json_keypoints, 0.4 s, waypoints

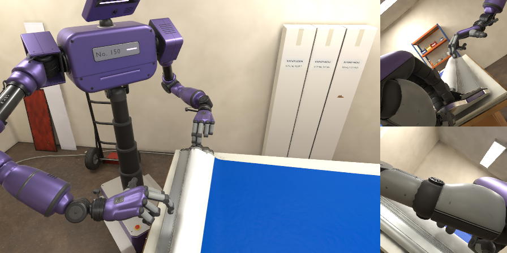R 803 -172 970, 34 62 -71, 34 62 71, 74, tips 210 24 97, 37 124 219, 7 124 219, -16 59 116, -28 52 140. L 459 300 941, 41 -43 -80, -59 54 -59, 17, tips 26 -68 217, 43 -111 218, 12 -111 218, -18 -75 98, -38 -74 89. Camera 1471 -507 1840, -69 51 -51, 60 80 -1
{"right": {"points": [762.0, -246.1, 1054.8, 787.3, -200.8, 936.8, 819.2, -142.7, 1003.3], "thumb": [209.8, 23.8, 96.9], "index": [36.7, 123.8, 219.2], "middle": [7.3, 124.1, 219.1], "ring": [-16.0, 59.0, 115.6], "little": [-28.1, 51.9, 140.3]}, "left": {"points": [410.0, 352.0, 1037.8, 448.1, 310.4, 930.3, 470.0, 290.3, 952.2], "thumb": [26.2, -67.8, 217.0], "index": [43.0, -110.7, 218.4], "middle": [12.3, -110.9, 217.7], "ring": [-17.7, -75.3, 97.9], "little": [-38.0, -74.1, 88.8]}}

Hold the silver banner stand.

{"right": {"points": [761.7, -246.1, 1055.0, 786.9, -201.0, 936.9, 818.9, -142.7, 1003.6], "thumb": [209.8, 23.9, 96.9], "index": [37.2, 123.7, 219.4], "middle": [7.3, 124.0, 219.0], "ring": [-15.9, 57.0, 118.2], "little": [-22.0, 54.6, 136.9]}, "left": {"points": [390.6, 370.2, 1015.0, 448.8, 309.3, 927.6, 465.4, 294.4, 956.8], "thumb": [26.3, -68.0, 217.0], "middle": [12.9, -110.5, 217.0], "ring": [-18.1, -75.6, 97.3], "little": [-36.8, -74.3, 88.9]}}
